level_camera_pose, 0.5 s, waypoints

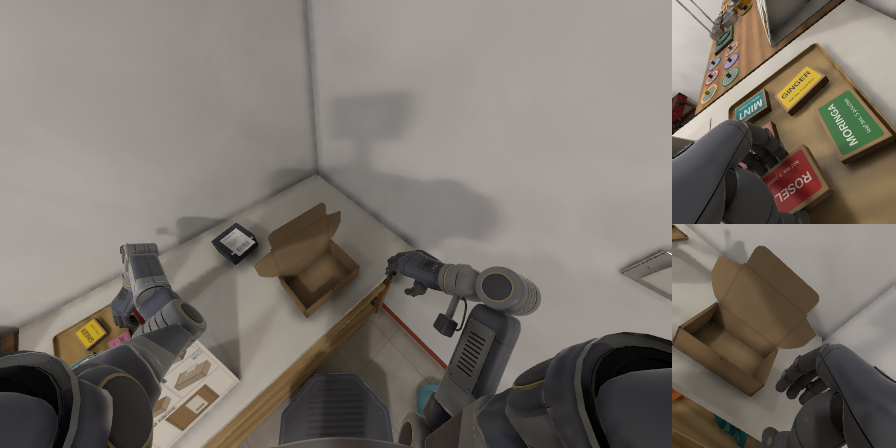R 160 522 243, -11 99 13, -66 -17 73, 39, tips 15 20 125, 21 73 126, 4 74 126, -13 74 122, -27 76 109. L -619 733 249, 0 100 0, 66 0 75, 53, tips 15 -13 125, 21 -82 125, 4 -81 125, -13 -80 122, -27 -78 109. Base. Camera 776, 0 77 64, 100 0 0
R540631311489599513434483573039t500500500i500500500m500500500r500500500l500500500 L345683312500600500566500575053t500500500i500500500m500500500r500500500l500500500 B500500500

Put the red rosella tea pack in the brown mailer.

R540631311489599513434483573038 L356663319501600500567499574039t500489499i500506500m500505499r500502500
